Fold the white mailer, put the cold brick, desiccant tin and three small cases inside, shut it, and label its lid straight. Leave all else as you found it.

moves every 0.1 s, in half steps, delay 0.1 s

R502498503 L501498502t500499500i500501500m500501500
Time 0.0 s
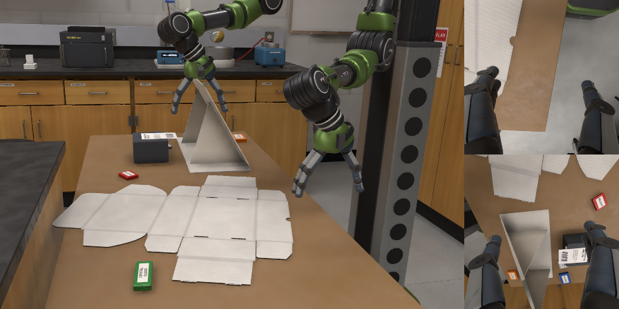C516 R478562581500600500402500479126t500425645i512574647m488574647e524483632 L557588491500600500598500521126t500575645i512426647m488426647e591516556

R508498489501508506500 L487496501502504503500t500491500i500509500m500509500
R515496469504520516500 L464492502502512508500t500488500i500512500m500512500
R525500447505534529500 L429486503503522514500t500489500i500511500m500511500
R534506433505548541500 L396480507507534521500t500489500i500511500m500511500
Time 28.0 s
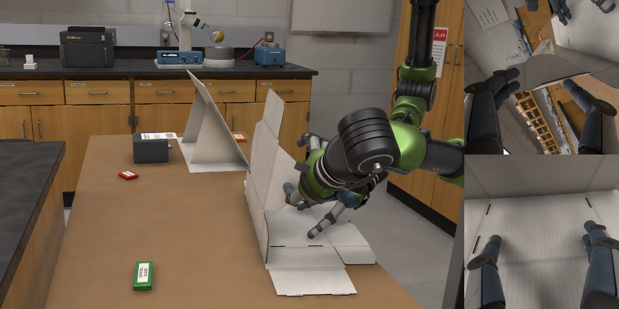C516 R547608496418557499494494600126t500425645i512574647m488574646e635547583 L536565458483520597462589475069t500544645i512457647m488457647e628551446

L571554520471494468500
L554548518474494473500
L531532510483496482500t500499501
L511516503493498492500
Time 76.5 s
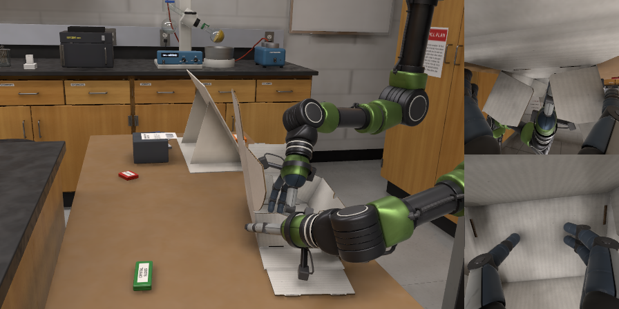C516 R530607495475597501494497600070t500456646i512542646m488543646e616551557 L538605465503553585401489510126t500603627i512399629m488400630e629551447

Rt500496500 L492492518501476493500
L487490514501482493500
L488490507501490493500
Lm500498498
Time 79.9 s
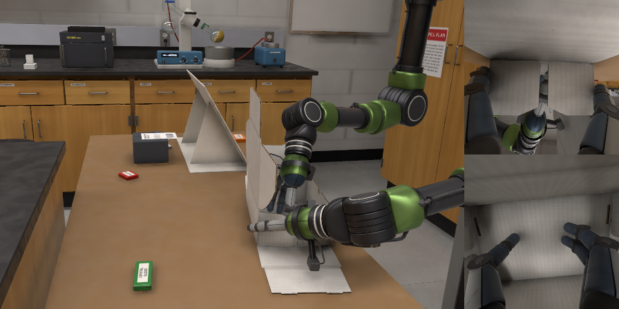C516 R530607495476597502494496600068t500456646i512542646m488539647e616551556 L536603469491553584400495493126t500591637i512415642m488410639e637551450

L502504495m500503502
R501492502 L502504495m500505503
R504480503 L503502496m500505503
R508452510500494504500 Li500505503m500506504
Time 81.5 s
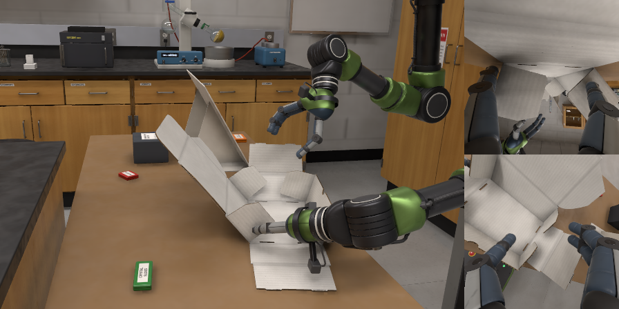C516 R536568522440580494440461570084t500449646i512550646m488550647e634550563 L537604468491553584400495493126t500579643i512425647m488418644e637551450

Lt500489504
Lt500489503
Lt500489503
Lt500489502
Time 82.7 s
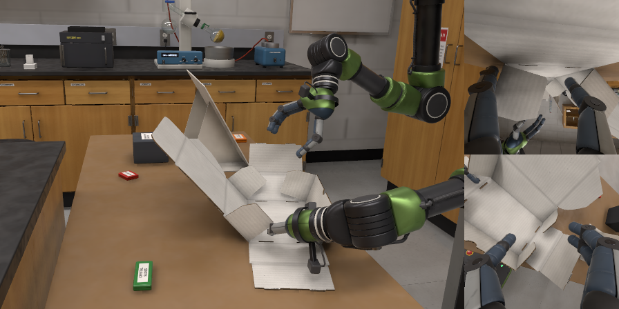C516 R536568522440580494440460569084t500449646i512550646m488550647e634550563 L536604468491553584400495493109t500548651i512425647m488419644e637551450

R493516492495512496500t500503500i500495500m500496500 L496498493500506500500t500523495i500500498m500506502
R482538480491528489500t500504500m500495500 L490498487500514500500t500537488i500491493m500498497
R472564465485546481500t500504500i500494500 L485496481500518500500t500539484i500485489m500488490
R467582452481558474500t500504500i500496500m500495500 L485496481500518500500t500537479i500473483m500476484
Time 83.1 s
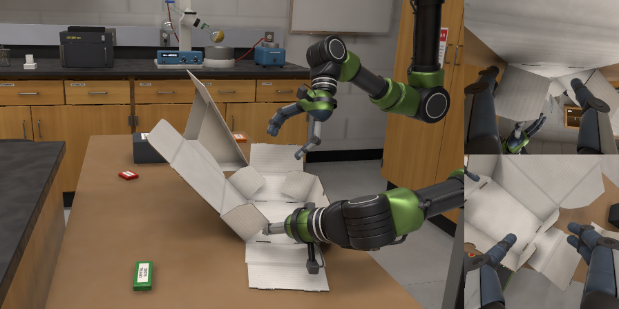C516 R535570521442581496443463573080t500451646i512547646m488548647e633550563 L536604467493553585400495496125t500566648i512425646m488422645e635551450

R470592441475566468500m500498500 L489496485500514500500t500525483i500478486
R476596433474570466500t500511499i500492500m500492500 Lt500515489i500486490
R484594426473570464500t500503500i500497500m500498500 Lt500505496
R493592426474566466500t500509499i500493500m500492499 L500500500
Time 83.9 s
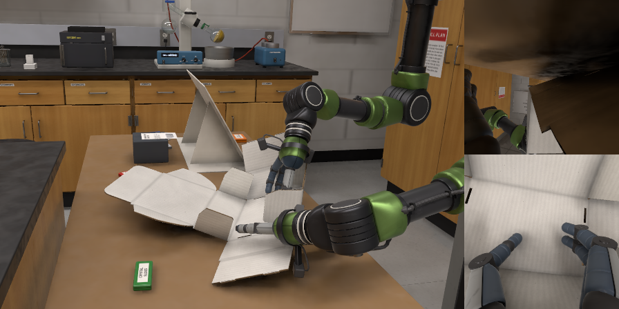C516 R529600501474596504497495600065t500458645i512541646m488541647e619551558 L533604464503553585400495507126t500603627i512398629m488399629e626551446

R503538498 L474496487500524500500
R503530501 L478496489498522501500
R503524501 L484498493
R501520502
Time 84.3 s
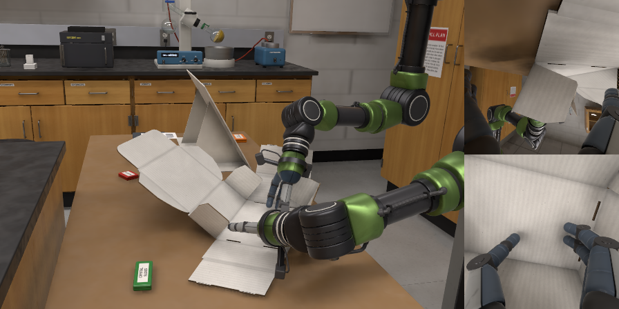C516 R529607500476597504502496600070t500456645i512543646m488542647e618551558 L529603462515553584402495520126t500603627i512398629m488399629e615550442

R501522502
hold
hold
Rt500498501
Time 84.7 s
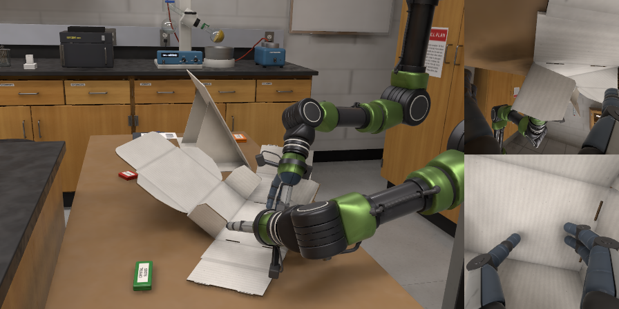C516 R529607500475597503502497600069t500457645i512543646m488544646e618551557 L528603461517553583403494523126t500603627i512398629m488399629e612549441

hold
Rm500498501
Rt500497501m500497502 L503500496
L508500486
L512498477
Rt500496501m500497502 L513496470
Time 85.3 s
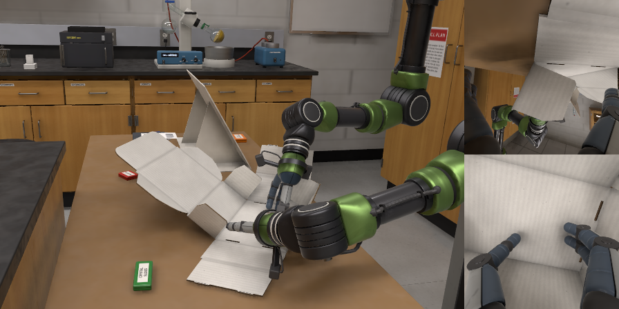C516 R529607500476597503502497600069t500457645i512543646m488544646e618551557 L529603460517553583403494523126t500603627i512398629m488399629e612549441

L508492461
Rm500497502 L502486451
R502522503500498500500t500496501 L505480447500496500500
R505522504500494500500m500497502 L514474451500486500500
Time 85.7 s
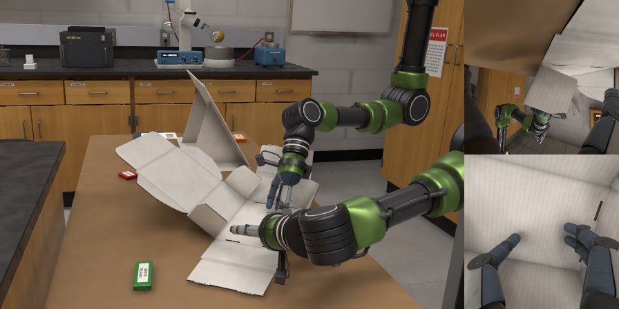C516 R529607500476597503502497600069t500457645i512543646m488544646e618551557 L530602454516553583403494523126t500603627i512398629m488399629e612549439

R507522505500488500500 L524472461500476500500
R513522507500482500500m500496502 L530474472502472499500
R518522508500476500500t500496501 L525478484502476499500
R521522509500472500500
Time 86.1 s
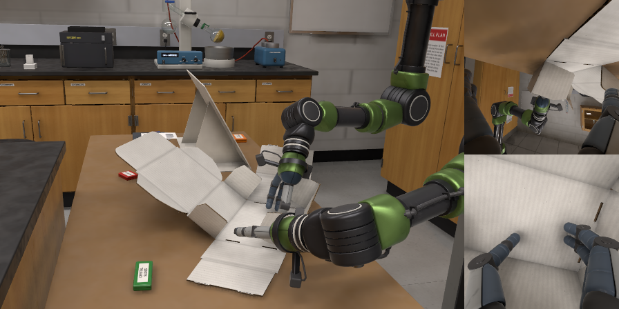C516 R529607500475597502498497600070t500456646i512543646m488543647e618551558 L533598447507553584401494512126t500603627i512398629m488399629e618550441

R523522508499472498500t500498500
R523522508501472497500t500501499i500498500m500498500 L502498499500498500500
R525522509501472497500t500507499i500495500m500496500
R526522510501472497500t500512499i500491500m500493500
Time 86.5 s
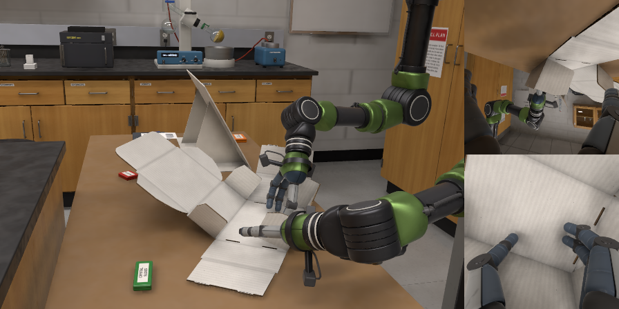C516 R531607500474597499483497599072t500453646i512542646m488541647e619551558 L535596446502553585400494506126t500603627i512398629m488399629e622551443

R529522511501472497500t500512499i500493500m500494500
R529522511500472496500t500508500i500498500m500496500
R526520510500472496500t500503500i500502500m500499500
R526520510500472496500t500498501i500504500m500501501
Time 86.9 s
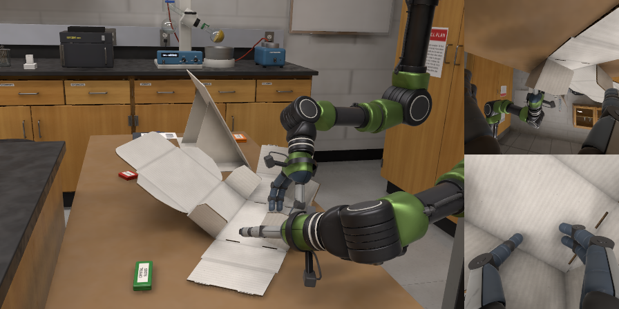C516 R533607501475597495468496595058t500462644i512535646m488539646e619551558 L535596446502553585400494506126t500603627i512398629m488399629e623551443

R526520510501474497500t500496501i500504500
R524520510501474497500i500504500m500502501
R521520509501478497500t500495501m500503501
R518520508501482497500
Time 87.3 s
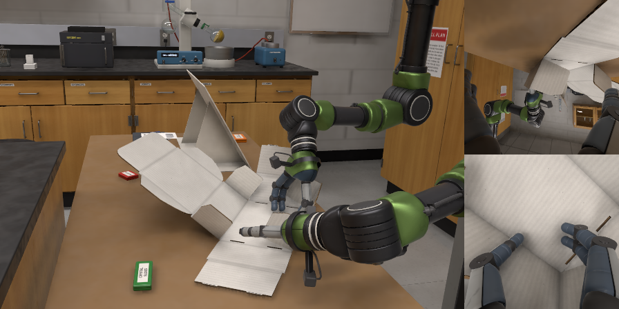C516 R536607501476597491454497589059t500462645i512539646m488539645e620551558 L535596446502553585400494506126t500603627i512398629m488399629e623551443

R516520507502488499500i500502500
hold
Rt500495500
hold
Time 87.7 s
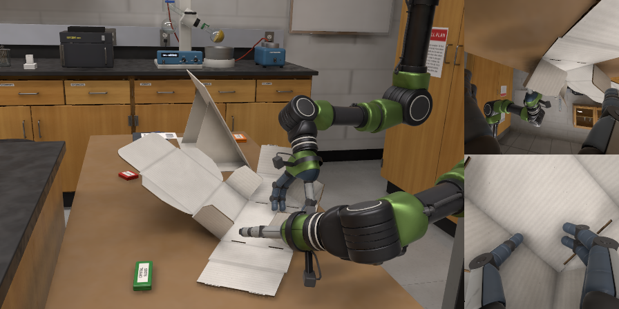C516 R537607501476597489448497585061t500462645i512541646m488539645e620551559 L535596446502553585400494506126t500603627i512398629m488399629e622551443

Rt500495501m500503502
R513520507503498496500
hold
hold
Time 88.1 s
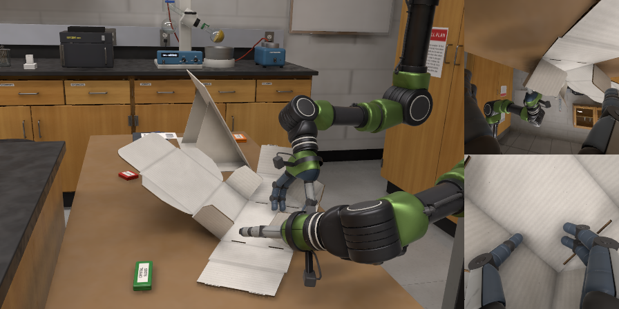C516 R537607502476597489448497585062t500461645i512542646m488539645e620551559 L535596446502553585400494506126t500603627i512398629m488399629e623551443

R510520506m500504501
hold
hold
L504500503
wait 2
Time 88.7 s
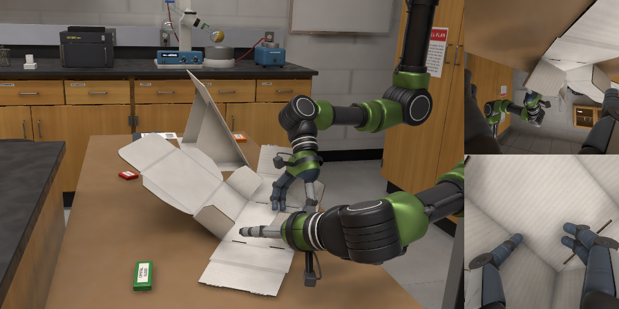C516 R538607502477597489447497585062t500461645i512542646m488539645e620551558 L535596446502553585400494506126t500603627i512398629m488399629e623551443

L501498502
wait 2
R504518507t500507500i500488500m500491501
R499518510t500517497i500480498m500483499
R492516511t500527493i500473495m500475496
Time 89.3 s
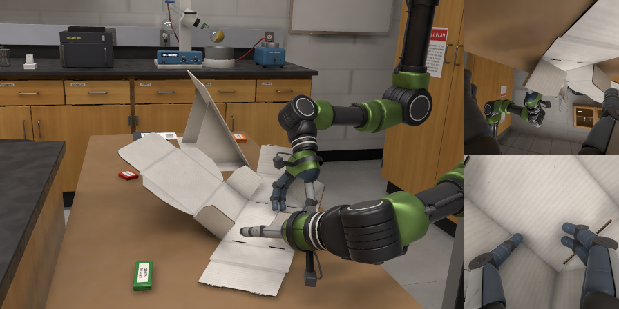C516 R538607502477597489447497585059t500461645i512537647m488538645e620551558 L535596446502553585400494506126t500603627i512398629m488399629e623551443

R490512510t500529491i500477494m500473495
R491492505t500522493i500482495m500472495
R492466502497498499500t500512497i500488497m500480497
R498436501499494503500t500483508i500513505m500511505
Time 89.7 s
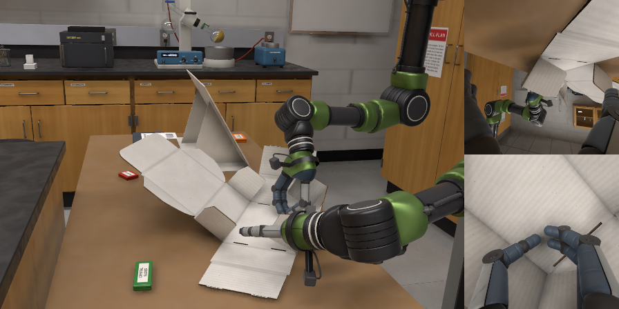C516 R536608503478597490447496585002t500492637i512510641m488512641e618552558 L535596446502553585400495506126t500603627i512398629m488399629e623551443

R504442503m500516506
R505464502501494502500
Ri500507502
hold
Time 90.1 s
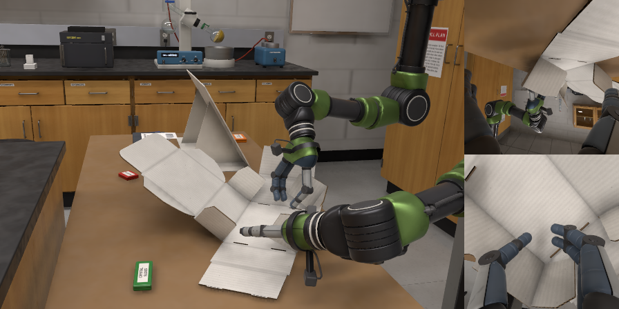C516 R536599503477597490444496583032t500475645i512524646m488524646e618551558 L535596446502553585400494506126t500603627i512398629m488399629e623551443

hold
R522450486518480511500
R543408471535460522500
R563396453548450533500 L503498501
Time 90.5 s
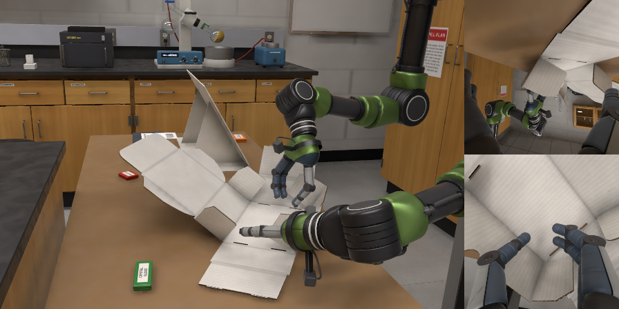C516 R537596502475597493440491579035t500473645i512525647m488525646e618551557 L535596446502553585400494506126t500603627i512398629m488399629e623551443

R575420445551450538500
R579466449548446533500
R578504459543440524500
R562526472538446511500
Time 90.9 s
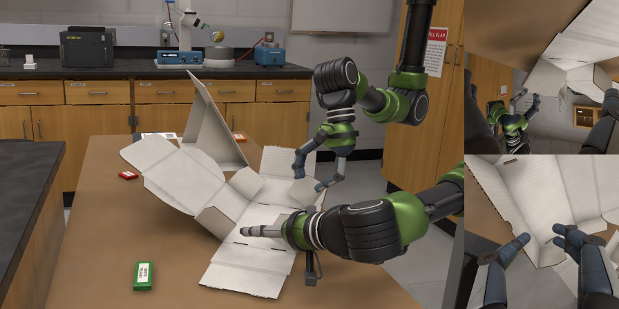C516 R548584494456590509425458551035t500473645i512525647m488525646e618551557 L535596446502553585400494506126t500603627i512398629m488399629e623551443

R545530482533456502500
R526522490521474497500
hold
hold
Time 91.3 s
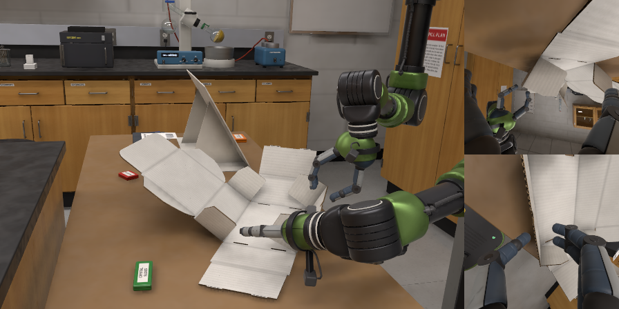C516 R555588491452586513417450525035t500473645i512525647m488525646e617551556 L535596446502553585400494506126t500603627i512398629m488399629e623551443

hold
R503500501500500500500
hold
R501498502
R499506503t500504500i500495500m500496500
R495518503
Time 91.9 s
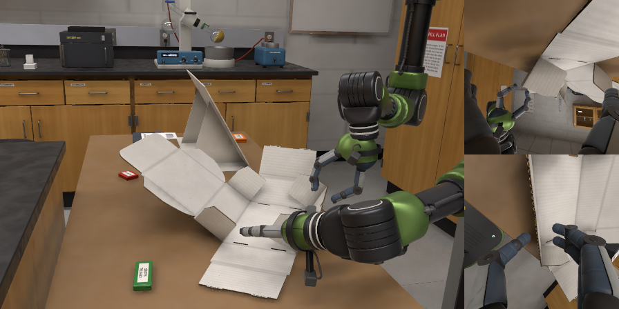C516 R556589491452587513417450523035t500473645i512525647m488525646e617551555 L535596446502553585400494506126t500603627i512398629m488399629e623551443

R493532504t500504500i500495500m500496500
R489540504500502500500t500504500i500495500m500496500
R489542504t500504500i500495500m500496500
R488540502t500504500i500495500m500496500
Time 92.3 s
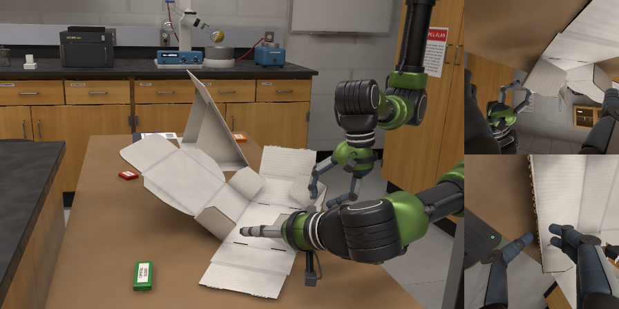C516 R554594491452587514417450524024t500478645i512519647m488520646e617551556 L535596446502553585400494506126t500603627i512398629m488399629e623551443

R492532502t500504500i500495500m500496500
Rt500504500i500495500m500496500
Rt500504500i500495500m500496500
Rt500504500i500495500m500496500
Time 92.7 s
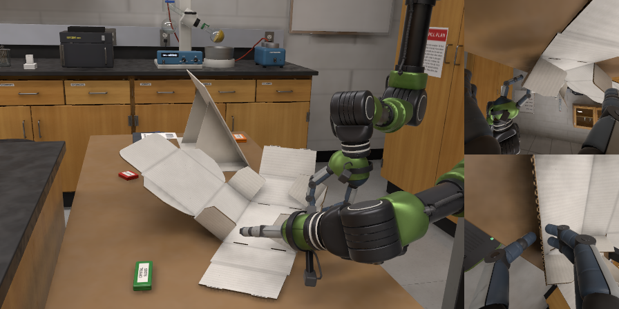C516 R552599491452587514417450524014t500483645i512513647m488516646e617551555 L535596446502553585400494506126t500603627i512398629m488399629e623551443

Rt500504500i500495500m500496500
Rt500504500i500495500m500496500
Rt500504500i500495499m500496500
Rt500504500i500495499m500496500
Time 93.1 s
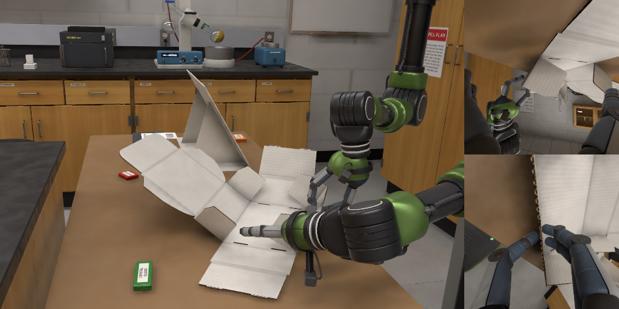C516 R552599491452587514417450524005t500488645i512508647m488511646e617551556 L535596446502553585400494506126t500603627i512398629m488399629e623551443

Rt500504500i500500499m500496500
Rt500499500m500496500
Rm500495500
Rt500509496i500491497m500494497
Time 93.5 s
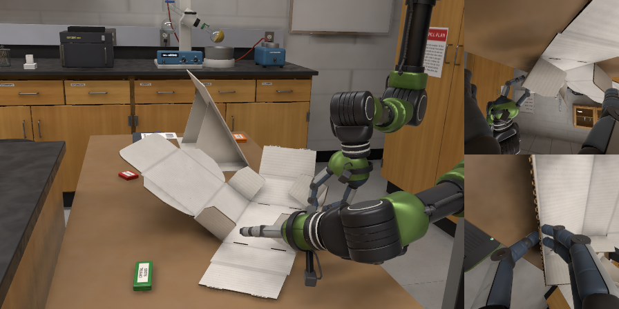C516 R553599491452587514417450524002t500489646i512508646m488508647e617551556 L535596446502553585400494506126t500603627i512398629m488399629e623551443

R502500503500498500500t500520491i500485494m500488494
R505500509500494500500t500526485i500480490m500483490
R509500516500488500500t500524486
R511498524500480500500i500480490
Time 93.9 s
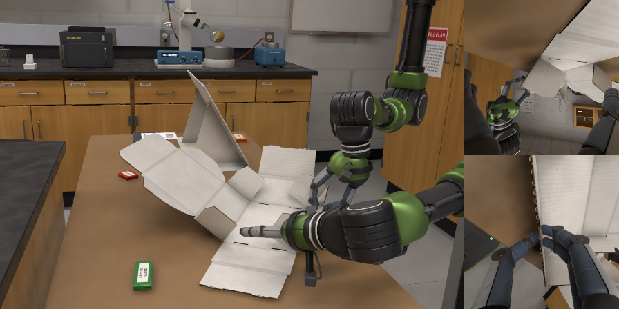C516 R553599492452587513416450522000t500492644i512506646m488506646e617551556 L535596446502553585400494506126t500603627i512398629m488399629e623551443

R514498529500474500500m500483491
R514498533500472500500
R514500533500470500500
R512500534500470500500
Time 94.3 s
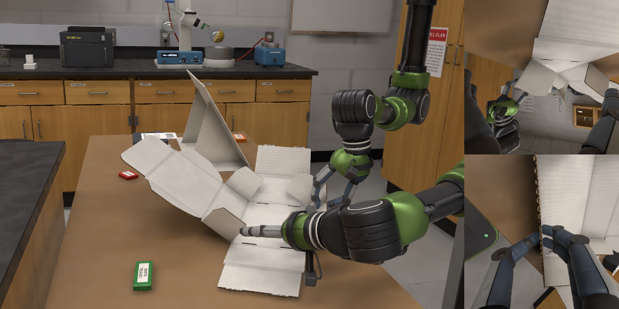C516 R555599496451587506414450511000t500492644i512506646m488506646e621551560 L535596446502553585400494506126t500603627i512398629m488399629e623551443

R511500533500470500500
R511500533500470500500
R509500529500474500500
R506498524501480502500
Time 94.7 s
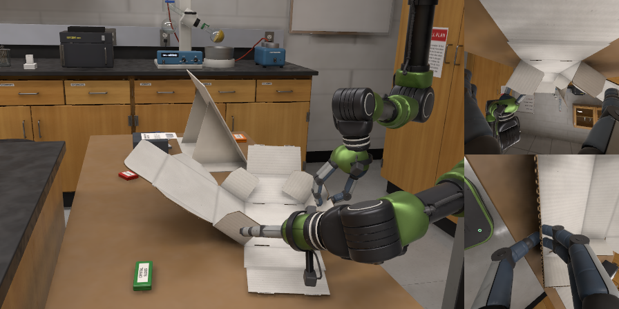C516 R556599501450587497413450496000t500492644i512506646m488506646e626551565 L535596446502553585400494506126t500603627i512398629m488399629e623551443

R504498516501486502500
hold
R502500503t500522487i500479489
hold
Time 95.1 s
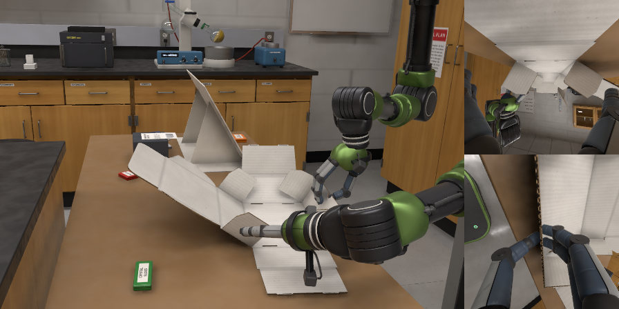C516 R557599504450586493414450489000t500492644i512506646m488506646e628551568 L535596446502553585400494506126t500603627i512398629m488399629e623551443

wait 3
R504498503
hold
hold
R503500501
